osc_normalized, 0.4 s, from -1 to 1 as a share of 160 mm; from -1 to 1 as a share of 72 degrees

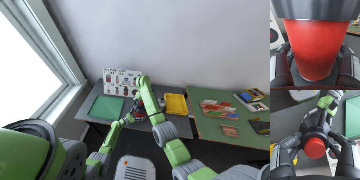R 526 29 204, 0 0 -100, 23 97 0, 72, tips 18 -43 147, 18 44 147, -18 44 147, -18 -44 147. L 525 29 57, 71 -69 -12, -70 -71 0, 121, tips 18 68 147, 18 -68 147, -18 -68 147, -18 68 147. Base. Camera 110 13 851, 65 10 -75, 16 -99 0

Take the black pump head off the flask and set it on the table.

[0.000, 0.000, 0.000, 0.000, 0.000, 0.000, 0.34, 0.000, 0.085, -0.018, 0.000, -0.120, -0.025, 0.000, -0.121, -0.025, 0.000, 0.118, -0.024, 0.003, 0.002, -0.004, 0.000, 0.000, 0.000, -0.68, 0.000, 0.034, 0.001, 0.000, 0.005, 0.002, 0.000, 0.011, -0.004, 0.000, 0.003, 0.001, 0.000, 0.000, 0.000]
